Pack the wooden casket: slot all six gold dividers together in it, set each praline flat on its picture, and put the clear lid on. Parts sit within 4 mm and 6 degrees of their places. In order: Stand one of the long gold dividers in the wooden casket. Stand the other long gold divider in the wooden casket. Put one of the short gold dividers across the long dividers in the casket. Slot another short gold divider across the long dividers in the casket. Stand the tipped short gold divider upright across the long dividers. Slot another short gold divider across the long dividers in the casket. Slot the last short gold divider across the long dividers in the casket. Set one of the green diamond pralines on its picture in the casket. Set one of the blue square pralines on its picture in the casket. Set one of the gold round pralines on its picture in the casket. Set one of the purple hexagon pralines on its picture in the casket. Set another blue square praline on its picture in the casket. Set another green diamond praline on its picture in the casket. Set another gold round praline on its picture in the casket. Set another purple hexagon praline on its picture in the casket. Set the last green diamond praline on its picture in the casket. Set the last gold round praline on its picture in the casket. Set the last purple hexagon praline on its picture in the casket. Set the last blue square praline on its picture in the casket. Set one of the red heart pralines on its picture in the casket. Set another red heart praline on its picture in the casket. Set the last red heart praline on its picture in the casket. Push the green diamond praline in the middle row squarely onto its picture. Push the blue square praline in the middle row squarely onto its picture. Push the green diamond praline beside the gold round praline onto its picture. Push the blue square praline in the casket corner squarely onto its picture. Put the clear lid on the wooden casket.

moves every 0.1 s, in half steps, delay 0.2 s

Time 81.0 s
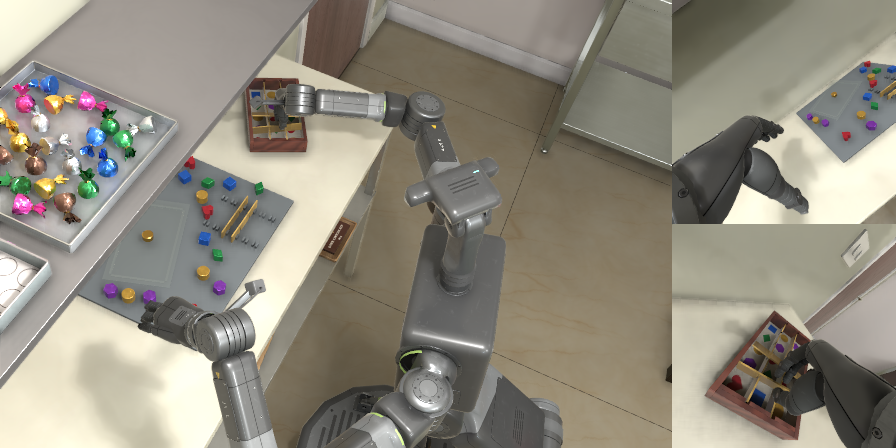C551 R513857620499600508487491599013t515533624i524561626m506560625r490541563l479539558e596818595 L470808430499598518582511444096t515512623i521394624m504394625r487393622l472396602e517812353

hold
Rr500499501
Rr500499501
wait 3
R502500498
R502504498500500502500
R502510498
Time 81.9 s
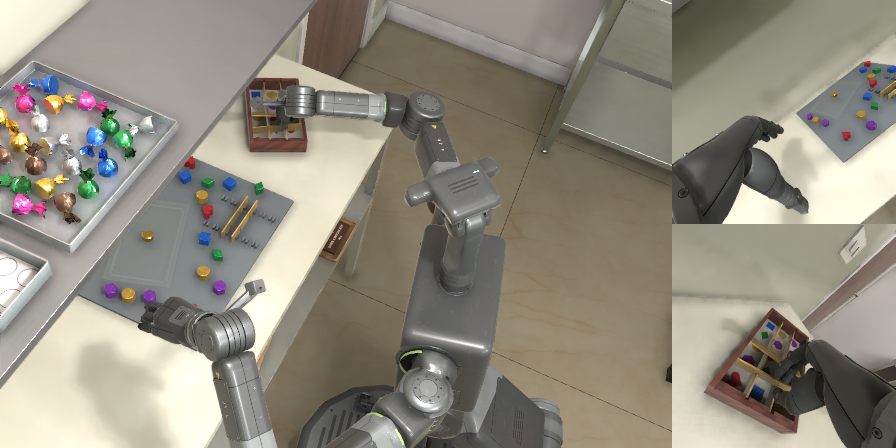C551 R513857620499600508488492599013t515533624i524561626m506560625r490540566l479539559e596818595 L470808430499598518582511444096t515512623i521394624m504394625r487393622l472396602e517812353

R502516500
R502516498
R502516498
R502518498
R502518500m500501501
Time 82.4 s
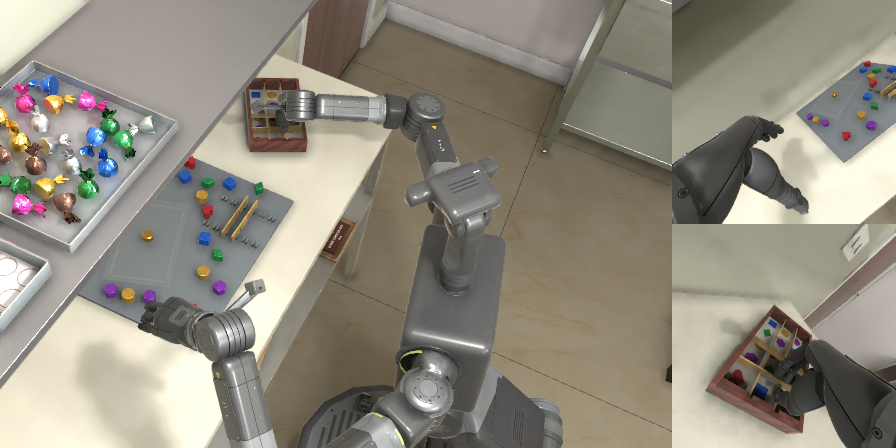C551 R513861620499600508488492599013t515533624i524561626m506560625r490540566l479539559e597819595 L470808430499598518582511444096t515512623i521394624m504394625r487393622l472396602e517812353

R502514500
Rm500502501
R502510498
hold
Ri499500500m500503502
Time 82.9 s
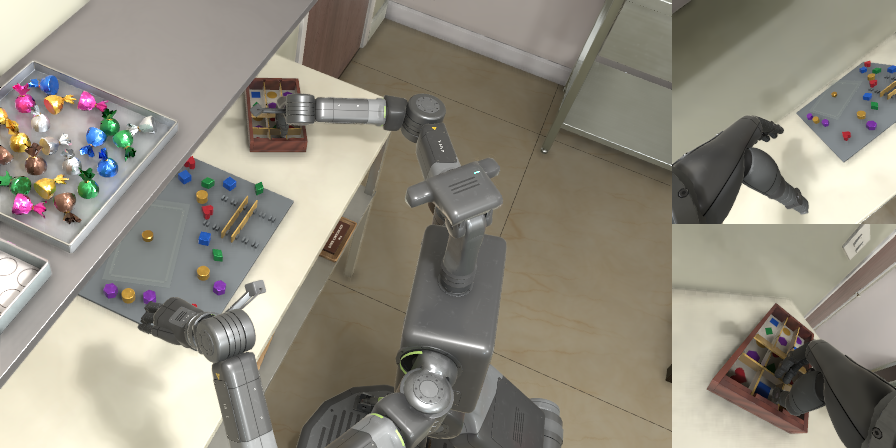C551 R513863620498600509488491599012t515533624i524561625m506559624r490540566l479539559e597819595 L470808430499598518582511444096t515512623i521394624m504394625r487393622l472396602e517812353

hold
Rm500503503
R502504500t500497501i500504500m500508503
R502494500t500497500i500505500m500509503
R502486502i500505500m500509503
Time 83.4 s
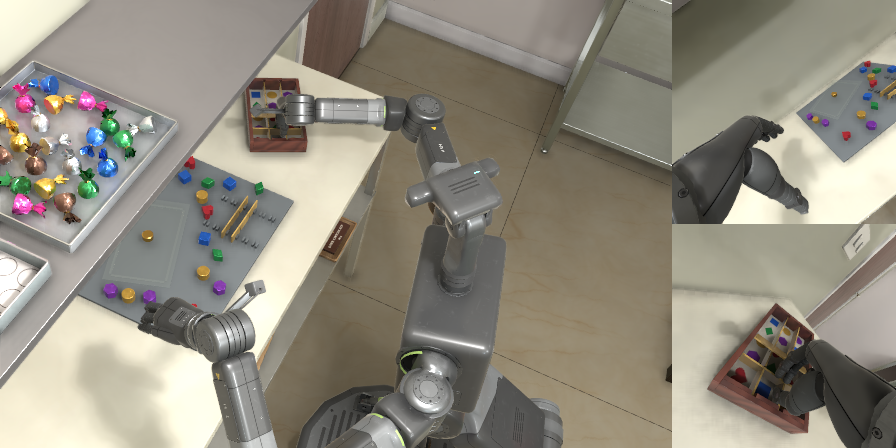C551 R513862620498600509488491599013t515532624i523561625m506560624r490540566l479539559e596819595 L470808430499598518582511444096t515512623i521394624m504394625r487393622l472396602e517812353

R502480504i500501500m501507502
R499476510506502501500t500499500m501500500
R496478516516502502500m500497498
R488484527528502503500m500496498
R485492538536504503500
